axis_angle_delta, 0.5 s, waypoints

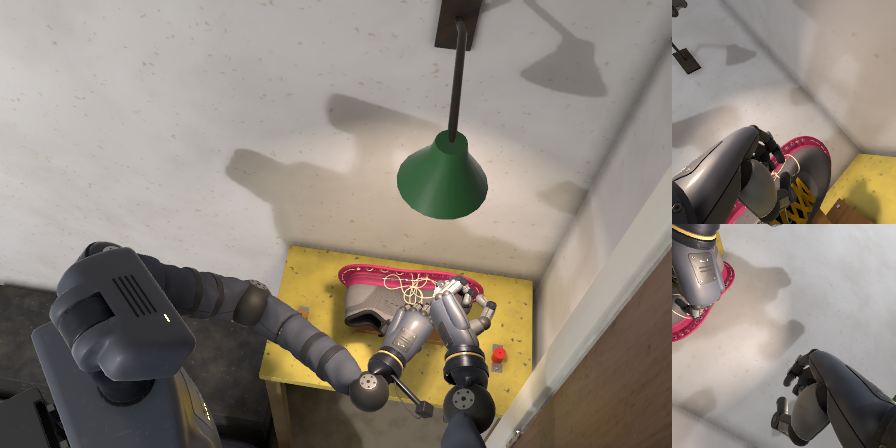R 595 -105 491, 93 34 -12, -35 94 0, 7, tips 17 31 106, 18 63 108, 7 44 74, -10 40 66, -21 39 60. L 599 -23 218, 64 36 -68, -64 -25 -73, 5, tips 17 -33 106, 18 -61 108, 7 -44 74, -10 -40 66, -22 -39 59. Base. Camera 119 -448 1487, 28 47 -83, 87 -50 1

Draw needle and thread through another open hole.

right position: 0.0 0.1 0.0; rotation: -0.15 0.06 -0.99 0.2; gripper: 0.7; thumb: 0.0 0.0 0.0; index: -0.1 0.0 0.0; middle: 0.0 0.0 0.0; ring: 0.0 0.0 0.0; little: 0.0 0.0 0.0
left position: 0.2 0.3 -0.6; rotation: 0.11 0.99 0.01 0.2; gripper: 0.5; thumb: 0.0 0.0 0.0; index: 0.0 0.0 0.0; middle: 0.0 0.0 0.0; ring: 0.0 0.0 0.0; little: 0.0 0.0 0.0
base: 0.0 0.0 0.0
